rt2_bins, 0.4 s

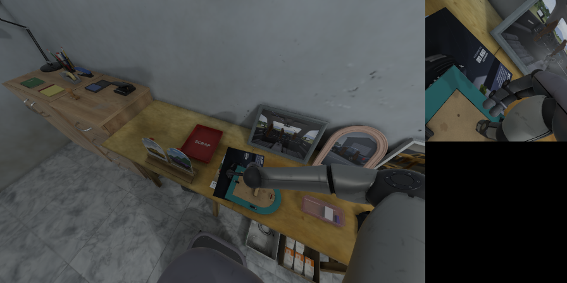R 454 2 59, 1 0 -100, 100 -5 1, 12, tips 12 26 104, 20 51 105, 6 51 105, -8 35 51. Base. Head 25 51. Camera 119 31 672, 56 27 -78, 43 -90 0

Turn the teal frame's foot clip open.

0 106 149 125 128 128 135 212 128 128 128 128 128 128 127 129 128 128 127 131 128 128 128 128 128
